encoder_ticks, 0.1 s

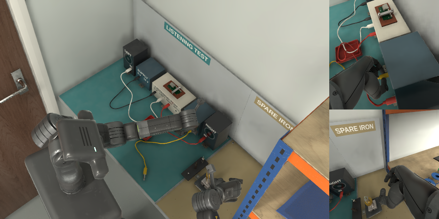R joints 46 46 -61 121 19 -70 113, 497 -117 1004, 32 56 -77, 87 -50 0, 11, tips 17 29 106, 18 65 108, 6 44 75, -10 40 66, -22 39 59. L joints 38 8 -27 68 2 -94 135, 582 193 836, 44 -29 -85, 24 -87 42, 3, tips 14 -34 106, 18 -59 109, 7 -45 62, -10 -43 56, -22 -42 51. Torso joints 377. Base. Camera -63 -465 2311, 34 46 -82, 85 -53 5
2577,2569,1357,3421,2267,1255,3329,11,17,29,106,18,65,108,6,44,75,-10,40,66,-22,39,59,2480,2134,1743,2816,2067,978,3587,3,14,-34,106,18,-59,109,7,-45,62,-10,-43,56,-22,-42,51,377,0,0,2048

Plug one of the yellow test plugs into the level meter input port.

2577,2568,1357,3420,2268,1256,3328,11,17,29,106,17,65,107,6,44,74,-10,40,67,-21,40,59,2479,2133,1742,2816,2067,978,3587,6,14,-31,106,18,-61,108,7,-46,61,-10,-43,55,-22,-42,50,377,0,0,2048
